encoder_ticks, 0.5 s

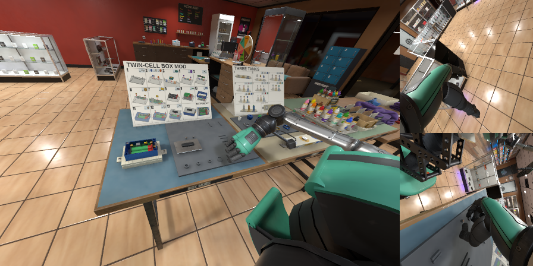R joints 109 120 -105 115 129 -77 -118, 312 -414 18, 43 12 -90, -17 98 5, 7, tips 18 31 106, 18 63 107, 6 44 74, -10 40 66, -21 39 60. L joints 110 67 -60 106 69 -113 57, 477 359 298, 0 0 -100, -85 -53 0, 96, tips 15 12 123, 21 -106 124, 4 -106 125, -13 -107 122, -28 -104 102. Torso joints 226. Base. Head -40 30. Camera 134 -59 392, 58 -56 -59, -64 -76 9
3286,3411,858,3362,3515,1173,700,7,18,31,106,18,63,107,6,44,74,-10,40,66,-21,39,60,3304,2813,1363,3249,2831,767,2701,96,15,12,123,21,-106,124,4,-106,125,-13,-107,122,-28,-104,102,226,0,0,2048,1589,2389

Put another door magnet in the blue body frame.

3224,3257,918,3279,3496,1045,897,7,18,31,106,18,63,108,6,44,74,-10,40,66,-21,39,59,3304,2812,1363,3248,2831,767,2701,96,15,12,123,21,-106,124,4,-106,125,-13,-107,122,-28,-104,102,226,0,0,2048,1590,2389
